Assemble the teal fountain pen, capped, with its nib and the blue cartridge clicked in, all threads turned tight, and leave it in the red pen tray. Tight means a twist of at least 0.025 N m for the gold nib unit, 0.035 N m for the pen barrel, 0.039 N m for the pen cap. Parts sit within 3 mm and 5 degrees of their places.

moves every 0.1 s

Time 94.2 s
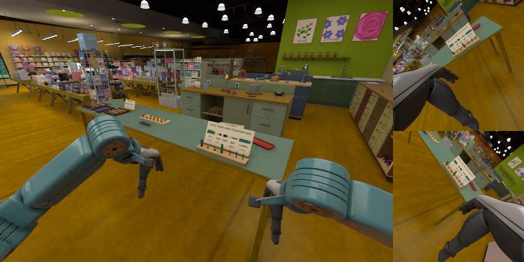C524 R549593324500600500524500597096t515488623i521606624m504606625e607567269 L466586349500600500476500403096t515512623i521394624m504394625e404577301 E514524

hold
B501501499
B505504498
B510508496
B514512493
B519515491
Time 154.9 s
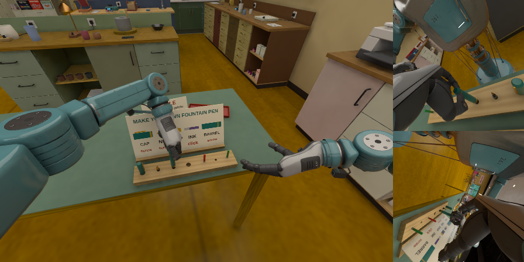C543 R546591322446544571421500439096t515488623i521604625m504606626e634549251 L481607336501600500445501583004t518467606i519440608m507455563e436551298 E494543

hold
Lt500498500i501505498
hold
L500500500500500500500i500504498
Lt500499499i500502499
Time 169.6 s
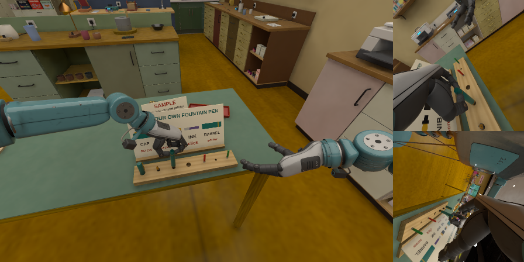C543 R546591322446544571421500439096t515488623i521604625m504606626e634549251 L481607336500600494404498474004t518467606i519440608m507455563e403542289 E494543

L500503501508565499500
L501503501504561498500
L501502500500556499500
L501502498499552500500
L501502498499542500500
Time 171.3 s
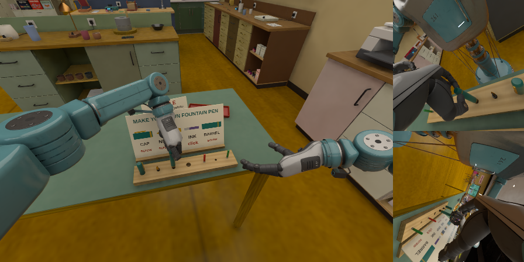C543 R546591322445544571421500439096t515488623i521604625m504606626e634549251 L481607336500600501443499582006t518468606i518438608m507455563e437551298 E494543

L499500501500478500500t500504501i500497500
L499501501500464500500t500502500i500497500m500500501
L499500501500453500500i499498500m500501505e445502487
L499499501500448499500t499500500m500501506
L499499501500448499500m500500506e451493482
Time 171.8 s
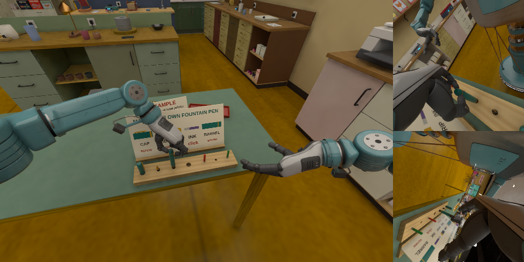C543 R546591322445544571421500439096t515488623i521604625m504606626e634549251 L481607337499600500402499520010t518471606i518435608m507456568e414552293 E494543

L499500500500452499500m500500506
L499500500500456499500m499500505e473477488
L499500500500459499500m499500504
L499499499500461499500e489482494
L500500499500462499500m500500501e493495496
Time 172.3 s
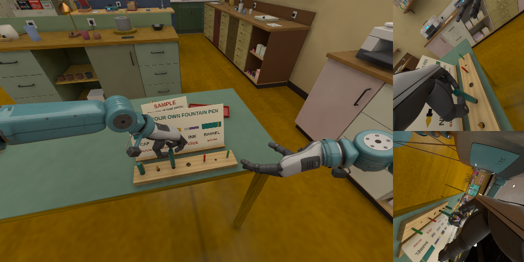C543 R546591322445544571421500439096t515488623i521604625m504606626e634549251 L480607336499600500416499446011t517471606i517435608m506456574e401542288 E494543

L499500500500461500500
L499500501500459500500
L500499501501456499500
L500500500501452499500
L500499500501449500500e529508515
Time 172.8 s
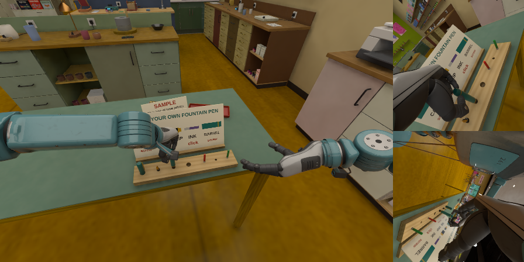C543 R546590322446544571421500439096t515488623i521604625m504606626e634549251 L480607336500600500481500402011t517471606i517435608m506456574e404545290 E494543

L500499500500447500500
L500500500500447500500e542508516
L500501499500447501500
L500501498500447501500e547506512
L501501498499448501500e547491510
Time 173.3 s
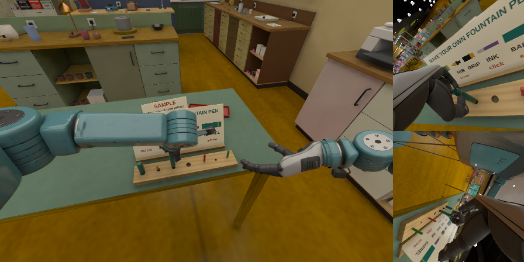C543 R546591322446544571421500439096t515488623i521604625m504606626e634549251 L480607336500600500570500429011t517471606i517435608m506456574e426550297 E494543

L501500499499448500500e547478508
L501499499500447500500e544481504
L501499499501450501500
L501500499500461501500
L500501499500473500500
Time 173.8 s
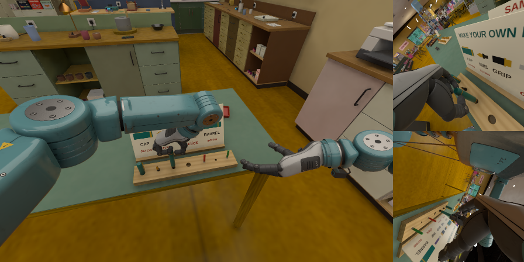C543 R546591322446544571421500439096t515488623i521604625m504606626e634549251 L480607335500600500600500505011t517471606i517435608m506456574e446546299 E494543

L500500500500487500500
L500500500500496500500
hold
hold
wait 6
Lt500496500i500505500
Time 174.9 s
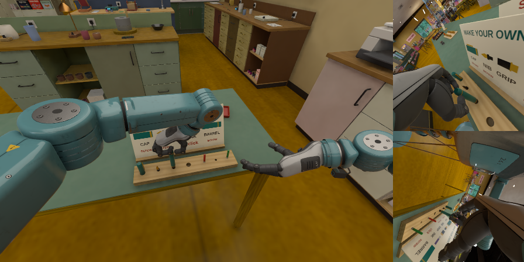C543 R546591322445544571421500439096t515488623i521604625m504606626e634550251 L480607335500600500599500512011t517471606i517435608m506456574e448547299 E494543

Lt501495500i501505500
L499500500i501505500
Lt500498500i501505500
Lt500502499i500501499
Lt500500498i500503498m500500498
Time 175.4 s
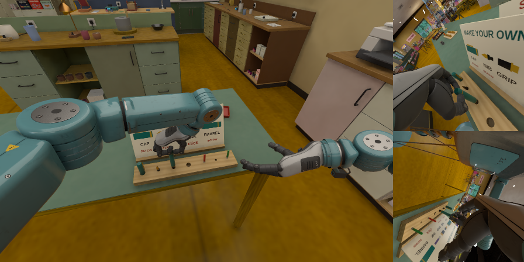C543 R546591322445544571421500439096t515488623i521604625m504606626e634550251 L480607335500600500599500512005t518468607i518440608m506456574e448547299 E494543

L500501500500504500500t500498498m500500497
L500501500500514500500m500500497
L500501501500527500500t501496499i501504499m500500497
L499501501500540500500m500500497
L499502501500548500500t500497499m500500497
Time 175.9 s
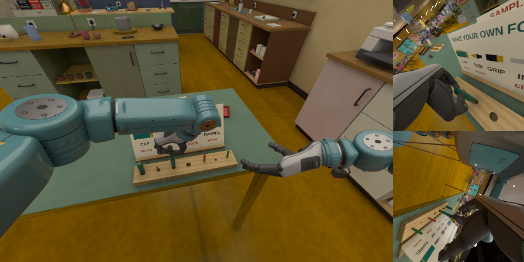C543 R546591322445544571421500439096t515488623i521604625m504606626e634550251 L480607336499600500597501475004t518467606i519440608m506456569e441545299 E494543

L499502500500551500500m500500497
L499502500499552500500m500500497
L499501501499552500500
L500501502499552500500m500500497
L500502501499552499500
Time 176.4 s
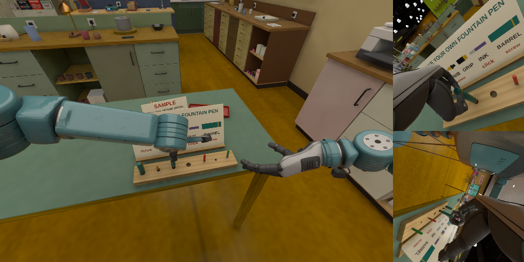C543 R546591322445544571421500439096t515488623i521604625m504606626e634550251 L480607336499600500535500406004t518467606i519440608m506456565e420539296 E494543

L500502501499552499500
L500502501500552500500i500505498m500499498
L500502501500552500500
L500502501499552500500
L501502501497549498500
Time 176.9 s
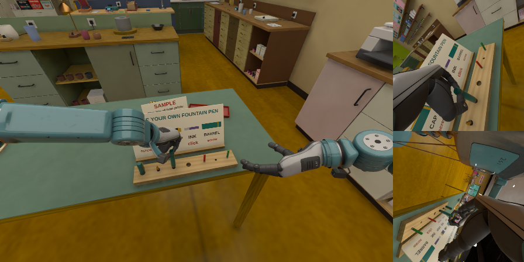C543 R546591322445544571421500439096t515488623i521604625m504606626e634550251 L480608336498600500443499418004t518467606i518440608m506455562e403536289 E494543

L503501501493541494500
L503501501492538494500
L501502501496548498500
L499503501505562500500
L500503501508566499500
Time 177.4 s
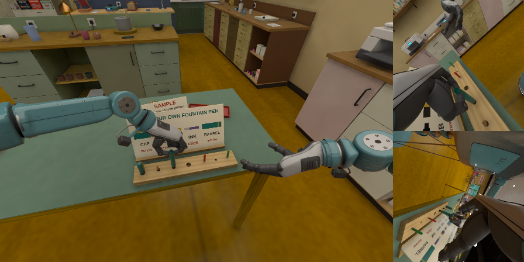C543 R546591322446544571421500439096t515488623i521604625m504606626e634550251 L480608336499600496400499493004t518467606i518440608m506455562e407547291 E494543

L501503500504560499500
L502502499500555500500
L501502498499549500500
L501502498499539501500
L500501498499526501500
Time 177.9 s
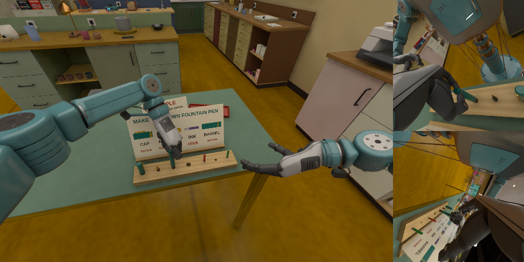C543 R546591322446544571421500439096t515488623i521604625m504606626e634549251 L481608336501600501436499577004t519467606i518440608m506455562e432551298 E494543

L500501499499513501500
hold
hold
hold
hold
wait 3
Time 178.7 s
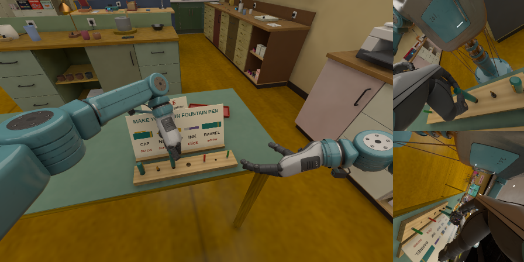C543 R546591322445544571421500439096t515488623i521604625m504606626e634550251 L481608336500600501445499584004t518467606i518440608m506455562e437551298 E494543

hold
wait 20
Lt499498500i501505497
hold
hold
hold
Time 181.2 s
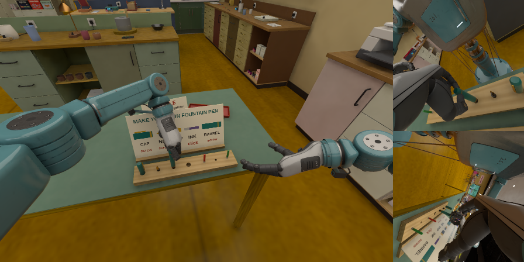C543 R546591322445544571421500439096t515488623i521604625m504606626e634550251 L481608336500600501445499584004t518467606i518440607m506455562e437551298 E494543

hold
hold
hold
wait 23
R493500501502499502500t500511502i500495501m500495500 L500496500
R484499501503498503500t500517502i500489501m500489500 L500488500
